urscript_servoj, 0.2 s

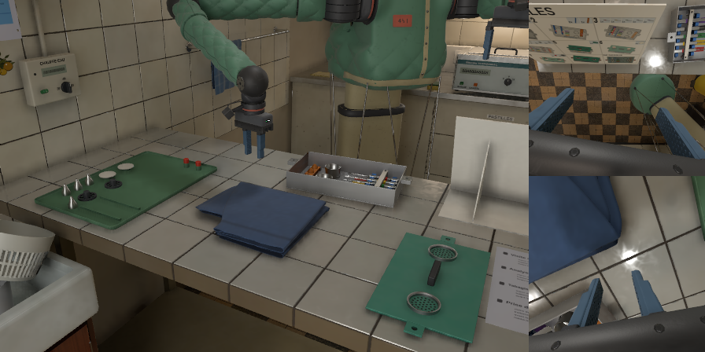R joints 84 101 -107 123 -102 70 78, 449 -627 113, 0 1 -100, -81 -59 -1, 40. L joints 93 32 -82 114 -84 98 -151, 657 3 397, 0 0 -100, -81 -59 0, 110. Torso joints 858. Base. Camera 1707 -850 589, -90 18 -40, 20 98 0
servoj([1.4662, 1.7669, -1.8723, 2.1500, -1.7836, 1.2144, 1.3592]) # right
rq_move(162) # right
servoj([1.6225, 0.5507, -1.4280, 1.9871, -1.4665, 1.7051, -2.6326]) # left
rq_move(0) # left
set_torso([0.858])
set_base([0.000, 0.000, 0.0000])

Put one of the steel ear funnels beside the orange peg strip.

servoj([1.4664, 1.8306, -1.8601, 2.0702, -1.7477, 1.2077, 1.3073]) # right
servoj([1.6246, 0.5504, -1.4267, 1.9860, -1.4640, 1.7070, -2.6331]) # left
set_torso([0.856])
set_base([0.000, 0.000, -0.0006])
